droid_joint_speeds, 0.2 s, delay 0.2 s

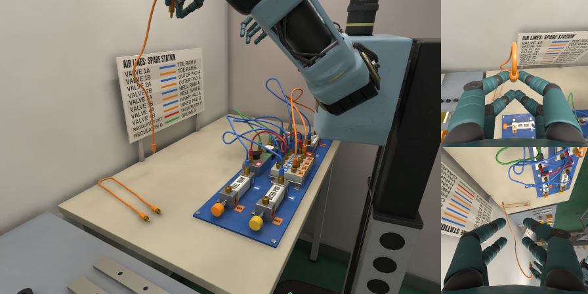R joints 123 80 -80 115 -53 86 77, 393 -228 463, 32 56 -77, -87 50 0, 26, tips 19 -21 131, 19 21 131, -19 21 131, -19 -21 131. L joints 143 45 -93 108 -83 82 -36, 477 123 544, 73 -15 -66, -20 -98 0, 9, tips 18 11 131, 19 -14 130, -19 -4 130, -19 6 130. Torso joints 772. Base. Camera 86 781 495, 36 -84 -40, -92 -38 -2

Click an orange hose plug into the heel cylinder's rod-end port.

[0.01, 0.00, 0.01, 0.01, 0.00, 0.00, 0.01, 0.76, 0.000, 0.000, 0.000, 0.000, 0.000, 0.000, 0.000, 0.000, 0.000, 0.000, 0.000, 0.000, 0.01, 0.02, 0.01, 0.02, 0.00, 0.01, 0.00, 1.00, 0.000, 0.000, 0.000, 0.000, 0.000, 0.000, 0.000, 0.000, 0.000, 0.000, 0.000, 0.000, 0.000, -0.135, -0.027, 0.22]
